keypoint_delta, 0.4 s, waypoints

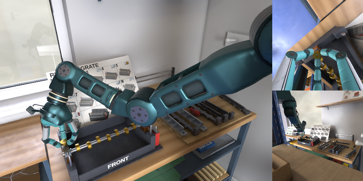R -259 453 492, 0 100 1, 63 -1 78, 23, tips 0 -21 151, 16 9 151, -17 10 152. Base. Camera 562, -1 46 89, 100 1 0

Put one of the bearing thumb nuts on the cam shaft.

R500500500525499493474500504t500502501i496498500m502499500 B500500500
